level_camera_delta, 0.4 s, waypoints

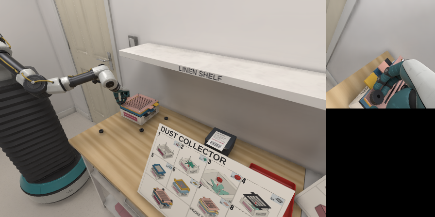R -270 531 883, 0 100 -1, 32 1 95, 25, tips 15 27 124, 24 67 125, 6 66 125, -10 40 66, -21 39 59. Base. Camera 647, -1 55 83, 100 1 0

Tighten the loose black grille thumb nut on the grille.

R501500502501473501496t500505500i499500500m500499499r500500500l501500499 B500500500
